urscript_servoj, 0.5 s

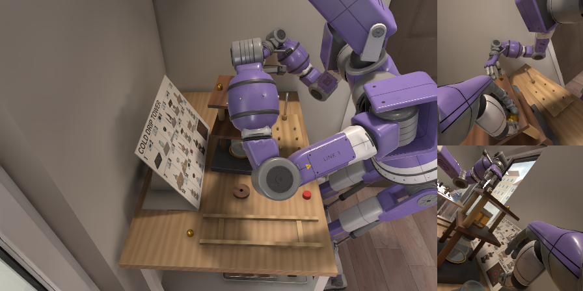R joints 29 31 42 120 100 -88 -43, 407 -294 198, 38 47 -80, 50 63 60, 34, tips 15 22 125, 23 71 126, 7 71 125, -10 40 66. L joints 105 28 -41 114 103 -97 -12, 391 19 310, 0 0 -100, 12 99 0, 11, tips 15 -33 124, 24 -58 126, 6 -60 125, -10 -40 62. Torso joints 363. Base. Camera 425 774 827, 8 -73 -68, -100 -6 -5
servoj([0.5011, 0.5392, 0.7321, 2.0970, 1.7486, -1.5371, -0.7483]) # right
rq_move(164) # right
set_thumb([0.015, 0.022, 0.125]) # right
set_index([0.023, 0.071, 0.126]) # right
set_middle([0.007, 0.071, 0.125]) # right
set_ring([-0.010, 0.040, 0.066]) # right
servoj([1.8279, 0.4883, -0.7092, 1.9966, 1.7891, -1.6990, -0.2050]) # left
rq_move(225) # left
set_thumb([0.015, -0.033, 0.124]) # left
set_index([0.024, -0.058, 0.126]) # left
set_middle([0.006, -0.060, 0.125]) # left
set_ring([-0.010, -0.040, 0.062]) # left
set_torso([0.363])
set_base([0.000, 0.000, 0.0000])

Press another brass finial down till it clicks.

servoj([0.5006, 0.5389, 0.7325, 2.0981, 1.7486, -1.5370, -0.7479]) # right
set_thumb([0.015, 0.022, 0.124]) # right
set_middle([0.006, 0.072, 0.125]) # right
set_ring([-0.010, 0.040, 0.065]) # right
servoj([1.8425, 0.4818, -0.7061, 1.9923, 1.7974, -1.7040, -0.1940]) # left
rq_move(255) # left
set_thumb([0.016, -0.045, 0.121]) # left
set_index([0.023, -0.052, 0.124]) # left
set_middle([0.006, -0.054, 0.123]) # left
set_ring([-0.010, -0.041, 0.058]) # left
